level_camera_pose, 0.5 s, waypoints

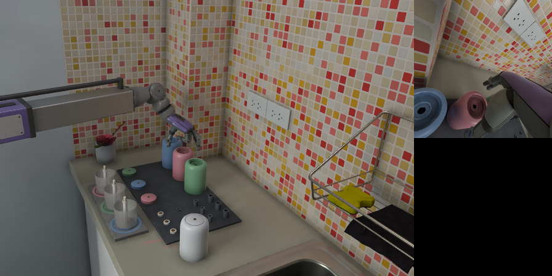R -59 605 1311, 0 100 0, 100 0 -10, 93, tips 16 -9 122, 23 104 119, 6 103 123, -9 31 78, -18 32 70. Base. Camera 746, 2 40 92, 100 -5 0
R485651578500600500600500490093t500500500i500500500m500500500r500500500l500500500 B500500500

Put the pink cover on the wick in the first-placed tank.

R485659578500600500600500490088t499507500i500494502m500495500r500499500l501500500
